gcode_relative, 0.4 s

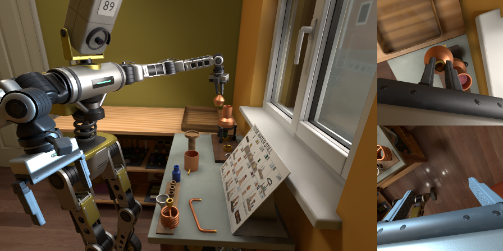R 324 -400 263, 20 0 -98, 0 -100 0, 110. L 435 643 303, 6 25 -97, 97 -23 0, 20. Base. Camera 695 -657 579, -31 88 -36, 94 34 2

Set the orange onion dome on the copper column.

T2 G91 G1 X47.3 Y-47.0 Z56.1 A0.0 B0.0 C0.0 S0.0
